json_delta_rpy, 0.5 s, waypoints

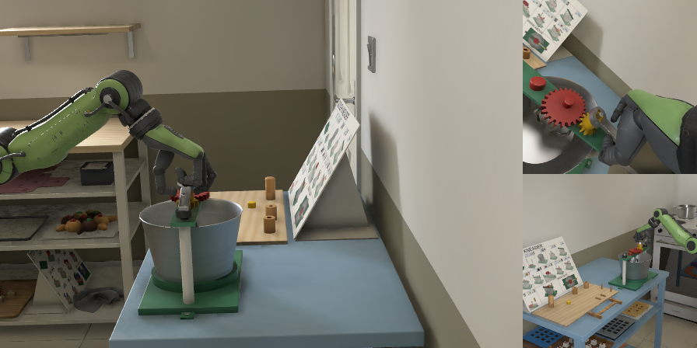R 708 -21 202, 5 -9 -99, 89 46 0, 16, tips 17 25 107, 17 68 107, 6 44 74, -10 40 66. Base. Camera 1405 -1168 571, -42 88 -24, 91 42 -3

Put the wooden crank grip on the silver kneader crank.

{"arm": {"position": {"x": 0.4, "y": -0.6, "z": 39.2}, "rotation": {"roll": 5.4, "pitch": 2.6, "yaw": -8.6}, "grip": 0.17, "thumb": {"thumb_x": 0.0, "thumb_y": -0.3, "thumb_z": -0.1}, "index": {"index_x": -0.6, "index_y": 0.1, "index_z": -0.3}, "middle": {"middle_x": 0.0, "middle_y": 0.1, "middle_z": -0.1}, "ring": {"ring_x": 0.0, "ring_y": 0.1, "ring_z": 0.0}}}
